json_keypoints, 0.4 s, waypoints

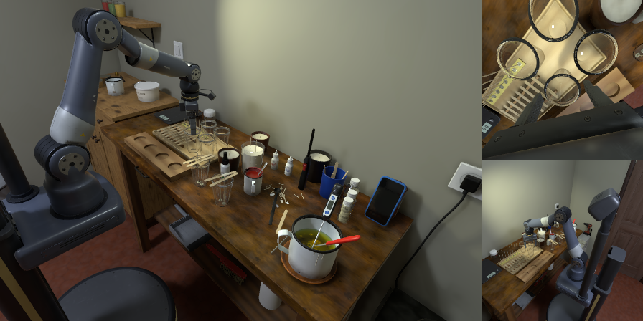R 533 35 121, 0 0 -100, -50 -86 -1, 82. Base. Camera -57 -816 618, 61 58 -54, 71 -70 4
{"arm": {"points": [532.8, 35.0, 241.3, 559.0, 79.5, 121.6, 507.6, -8.6, 121.0]}, "base": [0.0, 0.0, 0.000]}

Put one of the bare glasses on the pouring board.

{"arm": {"points": [532.7, 35.2, 219.3, 558.7, 79.7, 99.5, 508.0, -8.8, 99.1]}, "base": [0.2, 0.3, 0.000]}
